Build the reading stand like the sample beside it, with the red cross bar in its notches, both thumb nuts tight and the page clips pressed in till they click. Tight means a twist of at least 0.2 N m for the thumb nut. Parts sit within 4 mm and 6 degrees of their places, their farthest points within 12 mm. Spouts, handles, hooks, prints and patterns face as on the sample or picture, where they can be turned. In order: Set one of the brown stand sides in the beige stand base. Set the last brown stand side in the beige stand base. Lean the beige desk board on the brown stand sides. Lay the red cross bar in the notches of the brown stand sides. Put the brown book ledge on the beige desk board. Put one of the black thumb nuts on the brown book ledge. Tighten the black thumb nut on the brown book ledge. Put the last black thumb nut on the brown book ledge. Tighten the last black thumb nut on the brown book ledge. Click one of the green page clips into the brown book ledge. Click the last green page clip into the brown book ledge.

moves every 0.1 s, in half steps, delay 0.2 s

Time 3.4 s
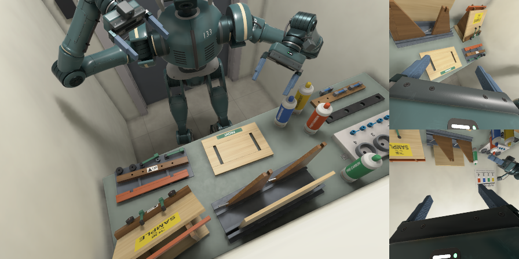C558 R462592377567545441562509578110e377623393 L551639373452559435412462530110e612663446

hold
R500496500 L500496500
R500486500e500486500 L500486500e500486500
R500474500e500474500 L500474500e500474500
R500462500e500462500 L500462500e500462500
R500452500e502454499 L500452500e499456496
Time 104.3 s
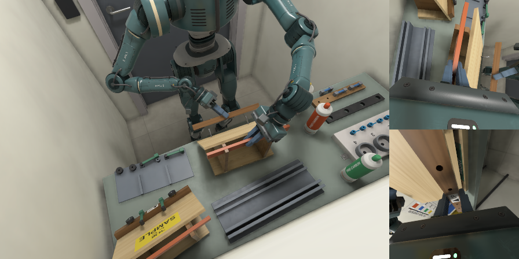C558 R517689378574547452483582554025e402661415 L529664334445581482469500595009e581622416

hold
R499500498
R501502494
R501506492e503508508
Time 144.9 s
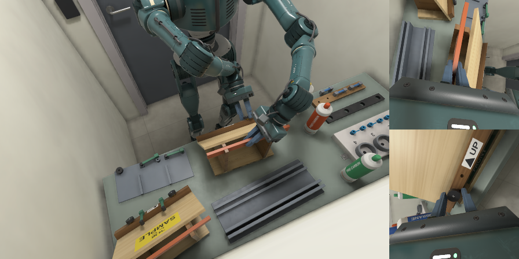C558 R539694380526559424432567529033e491609380 L529664334445581482469500595009e581622416

hold
R500502500502504496500
R500502500508518477500
R500502500517536454500
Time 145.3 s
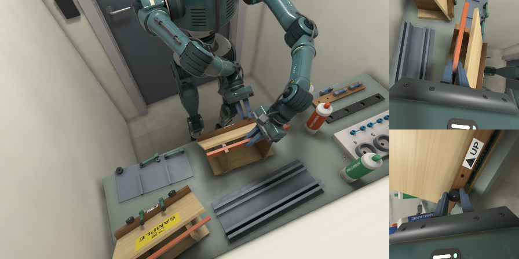C558 R539694380526559424432568529027e491609380 L529664334445581482469500595009e581622416

R500502500523550432500
R498502501528558422500e443562479
R500502500529562416500
R500502500531564415500
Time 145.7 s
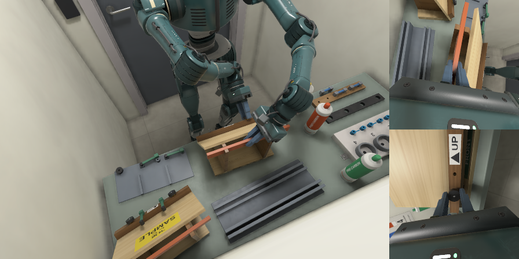C558 R539694379526559423479581555027e483618376 L529664334445581482469500595009e581622416

R500502500531564415500
R500502500531564415500
R501502502531562415500
R501502502529562416500
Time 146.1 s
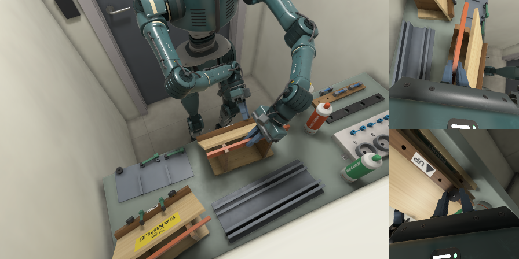C558 R539694379526559423552559562027e473632376 L529664334445581482469500595009e581622416

R501502502529562416500
R501502502531562415500
R501502502531562415500
R503502500529562416500
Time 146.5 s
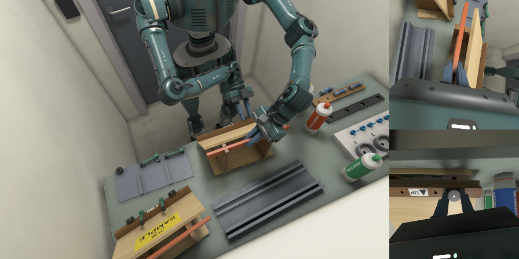C558 R539694379526559423594502533027e464645380 L529664334445581482469500595009e581622416

R503502500529562416500
R503502500531564415500
R503502500531564415500e475550542
R503502500529562416500
